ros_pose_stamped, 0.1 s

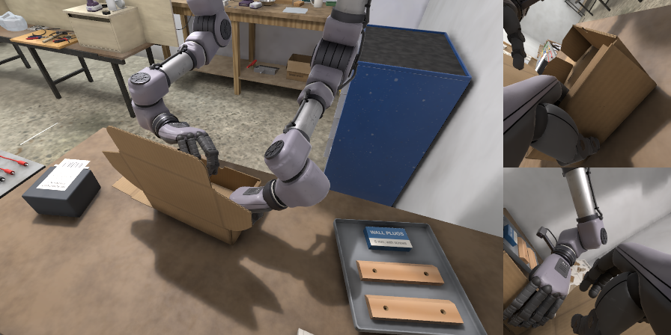R 346 11 157, 47 60 -65, -6 76 65, 31, tips 14 24 124, 23 70 125, 5 70 125, -11 40 66, -27 38 59. L 351 106 27, 26 -13 -96, 10 99 -10, 7, tips 15 -36 124, 21 -59 125, 5 -57 126, -12 -57 122, -31 -63 109. Base. Camera 670 280 561, -66 -31 -69, -43 90 1
right_pose: {position: {x: 0.3456, y: 0.0115, z: 0.1570}, orientation: {x: 0.056, y: 0.906, z: 0.344, w: 0.241}}
right_gripper: {position: 0.0311}
right_thumb: {thumb_x: 0.0145, thumb_y: 0.0240, thumb_z: 0.1237}
right_index: {index_x: 0.0225, index_y: 0.0700, index_z: 0.1250}
right_middle: {middle_x: 0.0050, middle_y: 0.0702, middle_z: 0.1252}
right_ring: {ring_x: -0.0113, ring_y: 0.0399, ring_z: 0.0656}
right_little: {little_x: -0.0271, little_y: 0.0378, little_z: 0.0590}
left_pose: {position: {x: 0.3507, y: 0.1062, z: 0.0273}, orientation: {x: 0.044, y: 0.988, z: -0.058, w: 0.136}}
left_gripper: {position: 0.0066}
left_thumb: {thumb_x: 0.0147, thumb_y: -0.0360, thumb_z: 0.1243}
left_index: {index_x: 0.0215, index_y: -0.0586, index_z: 0.1254}
left_middle: {middle_x: 0.0050, middle_y: -0.0566, middle_z: 0.1259}
left_ring: {ring_x: -0.0116, ring_y: -0.0566, ring_z: 0.1218}
left_little: {little_x: -0.0313, little_y: -0.0625, little_z: 0.1091}
base: {forward: 0.0000, left: 0.0000, turn_left: 0.000}

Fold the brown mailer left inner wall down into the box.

right_pose: {position: {x: 0.3556, y: 0.0067, z: 0.1570}, orientation: {x: 0.056, y: 0.906, z: 0.343, w: 0.241}}
right_gripper: {position: 0.0312}
right_thumb: {thumb_x: 0.0146, thumb_y: 0.0239, thumb_z: 0.1237}
right_index: {index_x: 0.0227, index_y: 0.0700, index_z: 0.1249}
right_ring: {ring_x: -0.0114, ring_y: 0.0399, ring_z: 0.0658}
right_little: {little_x: -0.0274, little_y: 0.0379, little_z: 0.0582}
left_pose: {position: {x: 0.3601, y: 0.1027, z: 0.0283}, orientation: {x: 0.044, y: 0.988, z: -0.058, w: 0.136}}
left_gripper: {position: 0.0000}
left_thumb: {thumb_x: 0.0148, thumb_y: -0.0406, thumb_z: 0.1230}
left_index: {index_x: 0.0215, index_y: -0.0576, index_z: 0.1247}
left_middle: {middle_x: 0.0050, middle_y: -0.0534, middle_z: 0.1245}
left_ring: {ring_x: -0.0117, ring_y: -0.0552, ring_z: 0.1209}
left_little: {little_x: -0.0314, little_y: -0.0621, little_z: 0.1090}
base: {forward: -0.0074, left: 0.0037, turn_left: 0.000}
